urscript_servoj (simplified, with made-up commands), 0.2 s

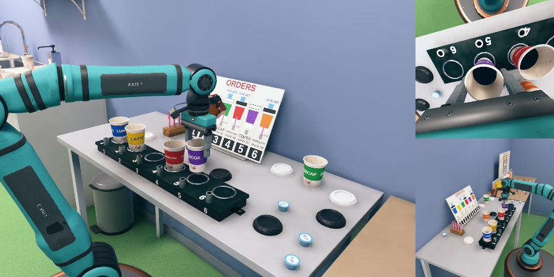R joints -2 -24 116 0 88 -21, 409 15 150, -1 0 -100, -39 92 0, 70. Base. Camera 60 -871 572, 37 85 -37, 92 -39 2
servoj([-0.0435, -0.4201, 2.0325, 0.0016, 1.5338, -0.3589])
rq_move(93)
set_base([0.000, 0.000, 0.0000])

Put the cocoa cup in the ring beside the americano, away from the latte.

servoj([-0.0419, -0.4212, 2.0640, 0.0006, 1.5016, -0.3602])
rq_move(103)
set_base([0.000, 0.000, -0.0001])
